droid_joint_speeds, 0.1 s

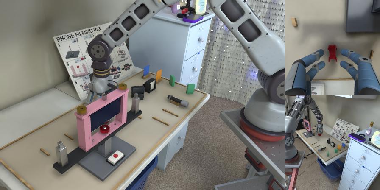R joints 23 43 93 0 44 -61, 837 -242 889, 0 0 -100, 79 61 0, 42, tips 18 -29 147, 18 29 147, -18 29 147, -18 -29 146. Torso joints 420. Base. Camera 940 519 1429, -28 -80 -52, -96 28 7

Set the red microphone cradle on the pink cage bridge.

[0.00, 0.05, 0.01, 0.00, -0.06, 0.00, 0.67, 0.000, 0.000, 0.000, 0.000, 0.000, 0.000, 0.000, 0.000, 0.000, 0.000, 0.000, 0.000, 0.000, 0.000, 0.000, 0.00]
